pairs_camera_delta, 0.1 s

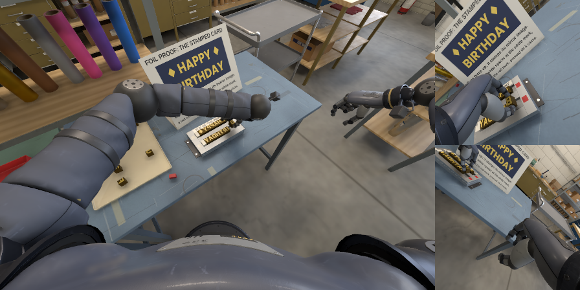R 456 -102 612, -3 49 87, -62 -70 37, 21, tips 15 22 125, 15 72 126, 7 43 74, -10 40 66, -21 39 59. L 61 -94 679, -3 49 87, 56 73 -39, 10, tips 15 -29 124, 15 -64 125, 7 -45 63, -10 -42 56, -22 -42 51. Base. Camera 600, 0 -52 -85

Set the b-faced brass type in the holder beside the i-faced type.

R: position x=-1 y=+0 z=-1 grip=+1 thumb thumb_x=+0 thumb_y=+0 thumb_z=+0 index index_x=+0 index_y=+0 index_z=+0 middle middle_x=+0 middle_y=+0 middle_z=+0 ring ring_x=+0 ring_y=+0 ring_z=+0 little little_x=+0 little_y=+0 little_z=+0 | L: position x=-1 y=+4 z=+7 rotation rx=+0.3 ry=+0.3 rz=-0.1 grip=-10 thumb thumb_x=+2 thumb_y=-19 thumb_z=-6 index index_x=+3 index_y=+17 index_z=-6 middle middle_x=+0 middle_y=+0 middle_z=+0 ring ring_x=+0 ring_y=+0 ring_z=+0 little little_x=+1 little_y=+0 little_z=+0 | base forward=+0 left=+0 turn_left=+0.0
